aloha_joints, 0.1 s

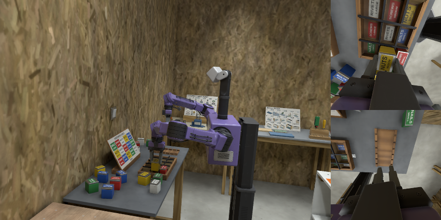R joints 151 82 47 109 -29 -132 67, 420 -415 221, 0 0 -100, 12 -99 0, 20. L joints 110 37 71 113 -50 -94 3, 437 95 98, 0 0 -100, -99 12 0, 44. Torso joints 740. Base. Camera 246 1720 682, 9 -98 -16, -99 -10 5
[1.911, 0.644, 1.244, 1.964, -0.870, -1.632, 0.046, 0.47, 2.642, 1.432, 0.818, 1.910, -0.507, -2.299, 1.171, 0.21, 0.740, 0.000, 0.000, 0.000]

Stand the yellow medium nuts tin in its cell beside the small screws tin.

[1.877, 0.640, 1.225, 1.963, -0.926, -1.593, 0.036, 0.38, 2.642, 1.432, 0.818, 1.910, -0.507, -2.299, 1.171, 0.21, 0.740, 0.000, 0.000, 0.000]
